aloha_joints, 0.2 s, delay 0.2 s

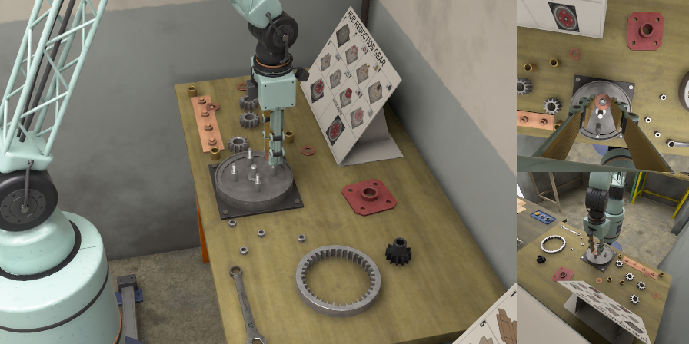R joints 73 25 123 0 32 17, 204 -575 913, 0 0 -100, -100 0 0, 41. Torso joints 29. Camera -1043 -289 1938, 74 -15 -65, -20 -98 -1
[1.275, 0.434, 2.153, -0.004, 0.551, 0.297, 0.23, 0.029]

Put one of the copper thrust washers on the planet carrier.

[1.276, 0.441, 2.153, 0.000, 0.548, 0.292, 0.22, 0.029]
